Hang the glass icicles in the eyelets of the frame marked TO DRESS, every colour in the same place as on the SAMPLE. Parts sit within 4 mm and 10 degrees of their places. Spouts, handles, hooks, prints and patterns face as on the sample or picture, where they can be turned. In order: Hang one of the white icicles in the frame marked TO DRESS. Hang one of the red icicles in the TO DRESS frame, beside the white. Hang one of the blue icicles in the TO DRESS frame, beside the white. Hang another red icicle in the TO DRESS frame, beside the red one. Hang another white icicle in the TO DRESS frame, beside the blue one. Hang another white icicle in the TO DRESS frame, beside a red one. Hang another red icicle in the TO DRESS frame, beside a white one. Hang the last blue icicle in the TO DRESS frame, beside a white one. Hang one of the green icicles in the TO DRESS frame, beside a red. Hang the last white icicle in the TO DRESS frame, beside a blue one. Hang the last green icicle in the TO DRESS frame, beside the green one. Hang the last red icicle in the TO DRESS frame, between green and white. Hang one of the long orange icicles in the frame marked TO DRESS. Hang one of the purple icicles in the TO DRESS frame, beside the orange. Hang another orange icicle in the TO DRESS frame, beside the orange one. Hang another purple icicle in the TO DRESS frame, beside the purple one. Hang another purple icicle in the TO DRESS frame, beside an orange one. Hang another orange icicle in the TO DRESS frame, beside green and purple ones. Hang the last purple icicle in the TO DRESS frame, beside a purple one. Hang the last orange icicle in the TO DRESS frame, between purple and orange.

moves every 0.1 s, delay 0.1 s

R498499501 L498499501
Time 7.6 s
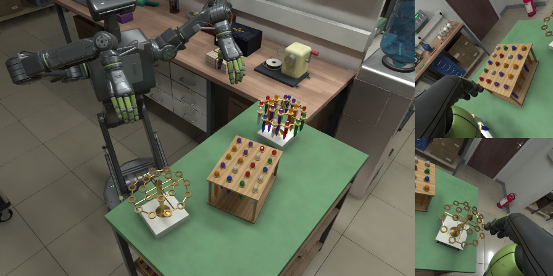C543 R436670471501600500545500411096t515488623i521606624m504606625r487607622l472604602e351643487 L521674529500600500456500590096t515512623i521394624m504394625r487393622l472396602e516643625

R498496501 L498496501
R498490500e501491500 L498489500e500490499
R498483500e500484499 L499482500e500483499
R499482500e500482499 L499481500e501481500
R498488501e500488499 L498488501e501488500
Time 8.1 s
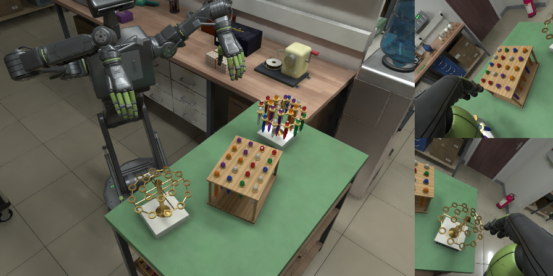C543 R436665471500600500545500411096t515488623i521606624m504606625r487607622l472604602e351639487 L521669529500600500456500590096t515512623i521394624m504394625r487393622l472396602e516639625

R498495501e500495500 L498495501
hold
hold
hold
hold
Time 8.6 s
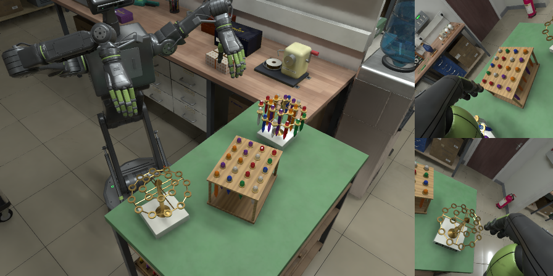C543 R436664471500600500545500411096t515488623i521606624m504606625r487607622l472604602e351636487 L521667529500600500456500590096t515512623i521394624m504394625r487393622l472396602e517636625

B502499498
B511497488
B523494474
B535490460
B542487453
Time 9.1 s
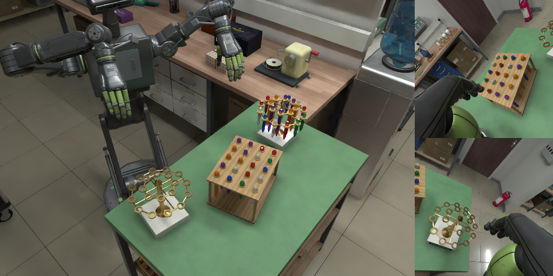C543 R431663465500600499540499408096t515488623i521606624m504606625r487607622l472604602e348636484 L519666518500600499461501592096t515512623i521394624m504394625r487393622l472396602e519636616

B544486451
B539488457
B529491467
B515495482
hold
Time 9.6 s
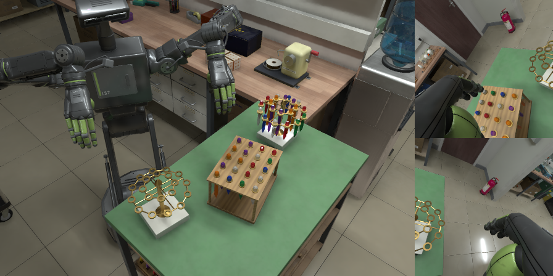C543 R413665436501600501525501403096t515488623i521606624m504606625r487607622l472604602e334636472 L509668475500600501476499597096t515512623i521394624m504394625r487393622l472396602e524636575

hold
hold
hold
hold
hold
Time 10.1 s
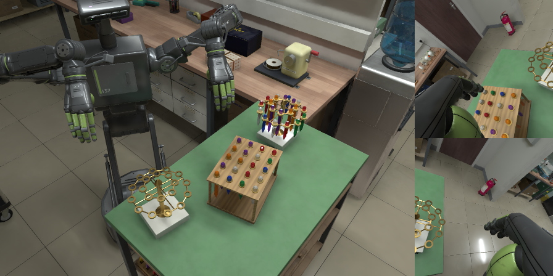C543 R414663439500600500525500403096t515488623i521606624m504606625r487607622l472604602e334636472 L509667478500600500476500597096t515512623i521394624m504394625r487393622l472396602e524636573

hold
hold
hold
hold
hold
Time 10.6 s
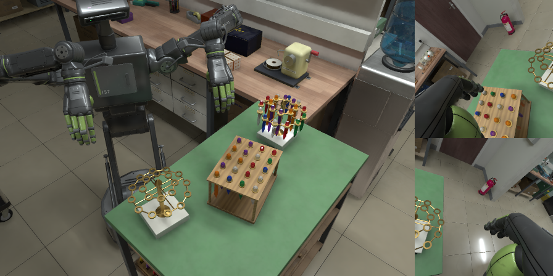C543 R413663439500600500525500403096t515488623i521606624m504606625r487607622l472604602e334636472 L509667478500600500476500597096t515512623i521394624m504394625r487393622l472396602e524636573

Li501500500r500508501l500501501
R498500499 Li502500500m501500500r500538496l502520507
Lm502500500r502563471l505552499
Li502500500r502555450l507563472
Lr502529451l505543452
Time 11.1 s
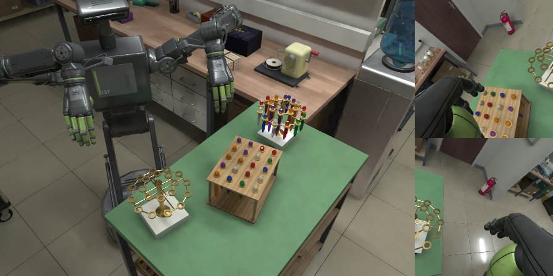C543 R413664438500600500525500403096t515488623i521606624m504606625r487607622l472604602e334636472 L509667477500600500476500597096t515512623i523394624m505394625r488445607l475432608e524636573

Lr501506471
Ll500500481
Lr501499497
Ll501500498
L501498502500499500500
L506498504499498500500r500500499
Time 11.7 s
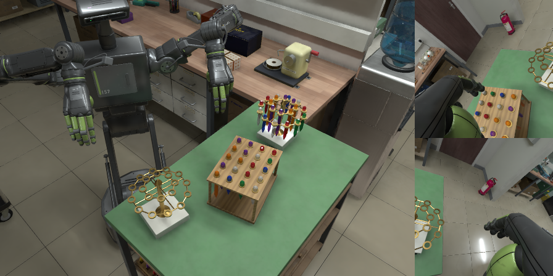C543 R413664438500600500525500403096t515488623i521606624m504606625r487607622l472604602e334636472 L509667477500600500476500597096t515512623i524395624m506394625r490460567l478461561e524636573

L512498506498496501500l500500499
L516498508498495501500e502506509
L521498510498493502500e502507512
L524499512498492502500e504511513
L527501514497492502500e505516514
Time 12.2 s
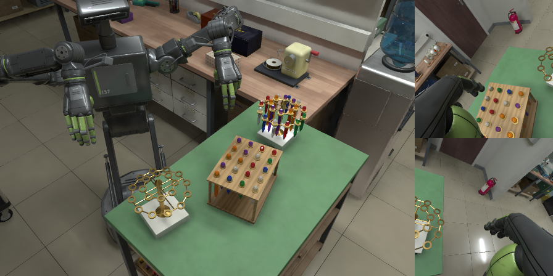C543 R413664438500600500525500403096t515488623i521606624m504606625r487607622l472604602e334636472 L517667480498600498468502595096t515512623i524395624m506394625r490460566l479461560e526640577

L529503515497491503500e506519514
L530506516497490504500e506522513
L530509515498490505500e507524510
L528513514498491506500e507526509
L526516511498492506500e507528507
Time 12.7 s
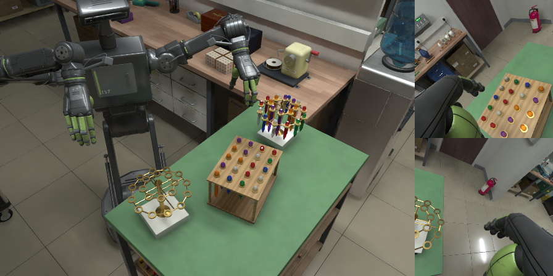C543 R413664438500600500525500403096t515488623i521606624m504606625r487607622l472604602e334636472 L533670487492599492452503588096t515512623i524395624m506394625r490460566l479461560e529651584

L523520508499492506500e507530503
L518523504499493506500e507530498
L513523499500495506500e507529494
L509523494500497506500e508528487
L504523489501498505500e507529482
